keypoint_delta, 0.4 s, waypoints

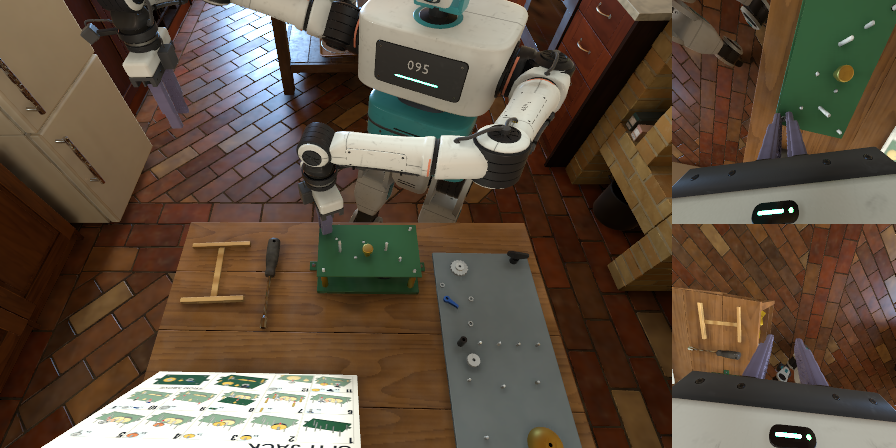R -373 532 664, 0 100 0, 2 0 100, 40. L -48 711 475, 0 100 0, 36 0 -93, 9. Base. Camera 812, -3 83 56, 100 3 0

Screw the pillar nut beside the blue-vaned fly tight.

R500500500 L500500500501500485498500516
